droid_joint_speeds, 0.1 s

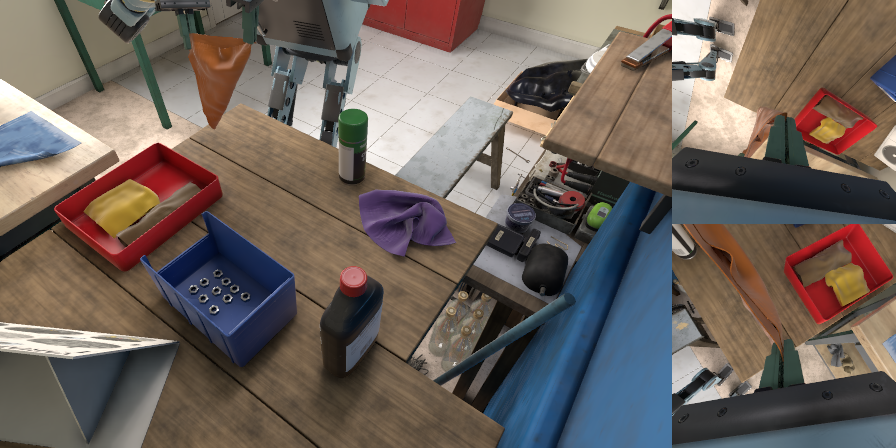R joints 92 18 -45 122 58 -115 20, 469 -50 245, 42 26 -87, 79 -57 22, 3. L joints 156 33 -113 91 126 -81 144, 522 149 323, 5 -18 -98, 100 6 4, 2. Torso joints 402. Base. Camera 1273 636 750, -61 -25 -75, -37 93 -1

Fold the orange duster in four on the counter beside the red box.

[0.36, 0.10, -0.17, -0.21, 0.69, 0.00, 0.01, 1.00, -0.08, 0.02, 0.02, 0.10, 0.00, -0.01, -0.20, 0.99, 0.008, 0.000, 0.000, 0.00]
